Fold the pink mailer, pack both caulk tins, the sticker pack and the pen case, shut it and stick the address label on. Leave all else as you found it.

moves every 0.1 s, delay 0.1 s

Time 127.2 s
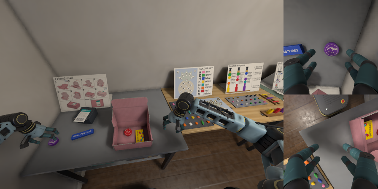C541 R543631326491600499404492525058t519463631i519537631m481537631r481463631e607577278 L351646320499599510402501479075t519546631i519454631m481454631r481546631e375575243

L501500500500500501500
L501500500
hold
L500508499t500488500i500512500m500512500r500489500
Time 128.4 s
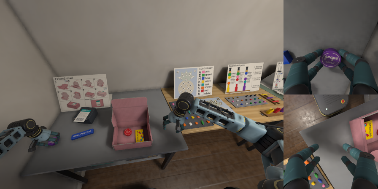C541 R543630327491600499404491525058t519463631i519537631m481537631r481463631e607577278 L349659321498599511402500479037t519526631i519473632m481472632r481528632e378580248

Lt500489497i500516495m500517495r500483495
Lt500488497i500517495m500518495r500482495
Lr500483495
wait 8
L503486499
L507469498
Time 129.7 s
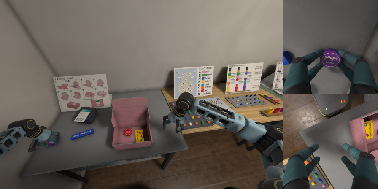C541 R543630327491600499404491525058t519463631i519537631m481537631r481463631e607577278 L349659321498599510402500479034t519525631i519474631m481473631r481526631e378579248

L513450498
L521440496
L535443495500501500500
L550452494500502500500
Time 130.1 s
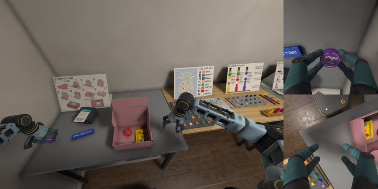C541 R543630326491600499404492525058t519463631i519537631m481537631r481463631e607577278 L354643320497599511402500479034t519525631i519474631m481473631r481526631e373572240

L565469494499503499500
L574483493499503499500
L579492492499504499500
L580496491
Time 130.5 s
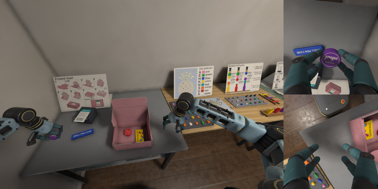C541 R543630327491600499404492525058t519463631i519537631m481537631r481463631e607577278 L375633318497599511402499482034t519525631i519474631m481473631r481526631e371569236

L581496491500503499500
L581496491500503498500e506512515
L581496492500504498500
L581496492499504499500
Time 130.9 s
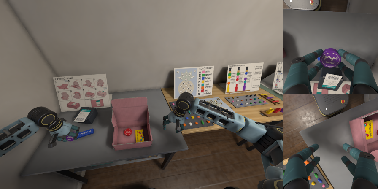C541 R543630327491600499404492525058t519463631i519537631m481537631r481463631e607577278 L402632315498599511401499485034t519525631i519474631m481473631r481526631e373572240

L580496493
L579497494500503499500
L577498496
L576499499
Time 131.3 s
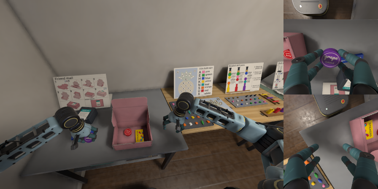C541 R543630327491600499404492525058t519463631i519537631m481537631r481463631e607577278 L426631313498599510401499488034t519525631i519474631m481473631r481526631e378579248

L575500501500501500500
L574500502500501500500
L574501503
L572502505
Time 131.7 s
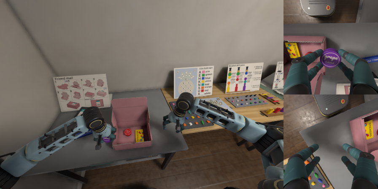C541 R543630327491600499404492525058t519463631i519537631m481537631r481463631e607577278 L452632313498599510401499490034t519525631i519474631m481473631r481526631e392588263

L563508512501501499500
L550516519
L528530518
L508543512
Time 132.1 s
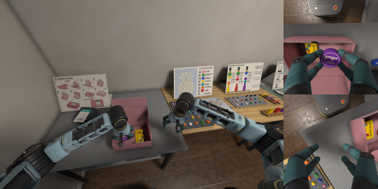C541 R543630326491600499404492525058t519463631i519537631m481537631r481463631e607577278 L474634317498599510400499491034t519525631i519474631m481473631r481526631e409593274

L494551505
L489551501
L490543499
L493532499
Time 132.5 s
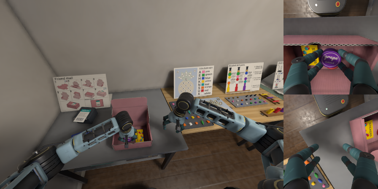C541 R543630326491600499404491525058t519463631i519537631m481537631r481463631e607577278 L476650320499599510400500491034t519525631i519474631m481473631r481526631e413597272

L496520498
Lt499489497i501516496m501518495r501484496
hold
hold
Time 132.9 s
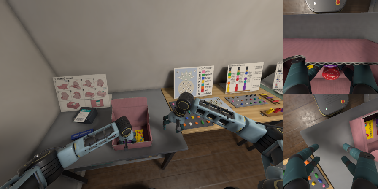C541 R543630326491600499404491525058t519463631i519537631m481537631r481463631e607577278 L475658320499599511400500491034t519525631i519474631m481473631r481526631e412599270

Lt499492498i501513497m501513496r501488497
Lt500497499i500504499m500505499r500496499
Lt500501500i500499500m500499500r500501500
Lt500503500i500497500m500497500r500503500
Lt500505500i500495500m500495500r500505500
Lt500518500i500483500m500484500r500517500
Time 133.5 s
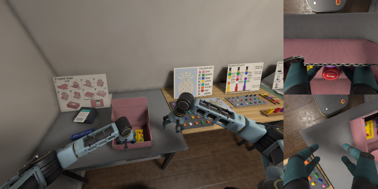C541 R543630327491600499404491525058t519463631i519537631m481537631r481463631e607577278 L474658320499599511400500491041t519528631i519471631m481470631r481529631e412599270

L499500500i500483500m500484500
Lt500511500i500489500m500490500r500511500
hold
Li500501500
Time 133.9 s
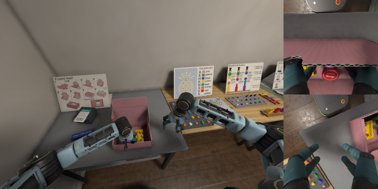C541 R543630326491600499404491525058t519463631i519537631m481537631r481463631e607577278 L474659320499599511400500491069t519543631i519457631m481457631r481543631e412599270

Li500501500
hold
L500496499
L502478499
L505457499
L508441496e499483515
L506436492
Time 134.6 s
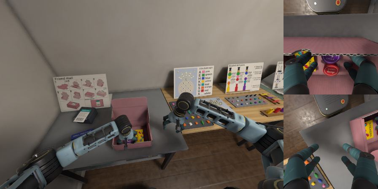C541 R543630326491600499404491525058t519463631i519537631m481537631r481463631e607577278 L475650320499599511400500491069t519543631i519457631m481457631r481543631e412596272

L487446484
L464462478499498500500
L441479480499497500500
L428490486499496500500
